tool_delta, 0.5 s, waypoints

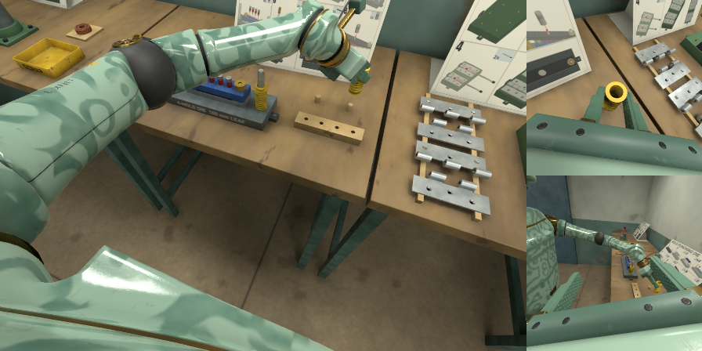R 382 100 177, -91 9 40, 35 -30 89, 110. L 225 360 523, 68 64 36, 46 0 -89, 30. Base. Camera 1330, 0 84 55, 100 0 0

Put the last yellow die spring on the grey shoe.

R500500500500500500500 L472552309483500513495 B500500500
